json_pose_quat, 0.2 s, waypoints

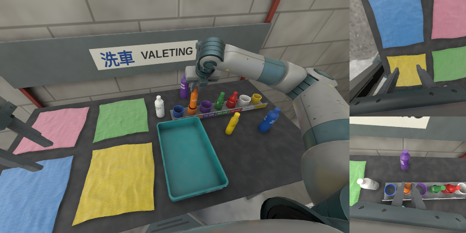R 639 -227 173, 49 -7 -87, -13 -99 0, 21. L 373 310 228, 0 -14 -99, 100 1 0, 61. Base. Head -12 48. Camera 132 -16 574, 65 -14 -74, -21 -98 0
{"right": {"position": [0.639, -0.227, 0.173], "rotation": [0.018, 0.964, -0.064, 0.257], "gripper": 0.021}, "left": {"position": [0.373, 0.310, 0.228], "rotation": [0.051, 0.703, 0.707, -0.050], "gripper": 0.061}, "base": [0.000, 0.000, 0.000], "head": [-0.209, 0.837]}

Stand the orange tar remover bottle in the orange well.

{"right": {"position": [0.638, -0.228, 0.166], "gripper": 0.015}}
